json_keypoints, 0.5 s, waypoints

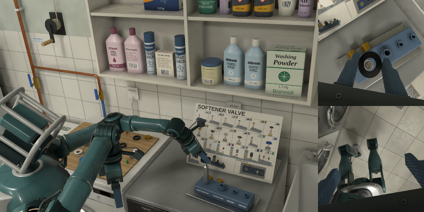R 311 -165 345, 0 0 -100, 0 -100 0, 110. L 693 136 187, 57 2 -82, 3 -100 0, 38. Base. Camera 322 -1096 1092, 14 88 -45, 98 -20 -9
{"right": {"points": [311.4, -165.1, 465.3, 311.5, -99.9, 345.4, 311.5, -229.9, 345.2]}, "left": {"points": [624.6, 134.0, 286.1, 693.6, 107.1, 187.4, 692.0, 164.9, 187.5]}, "base": [0.0, 0.0, 0.000]}

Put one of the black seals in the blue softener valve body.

{"right": {"points": [311.3, -165.1, 465.3, 311.3, -100.0, 345.4, 311.4, -230.0, 345.2]}, "left": {"points": [624.6, 134.0, 268.0, 693.5, 108.7, 169.3, 692.0, 163.4, 169.4]}, "base": [0.0, -0.1, 0.000]}
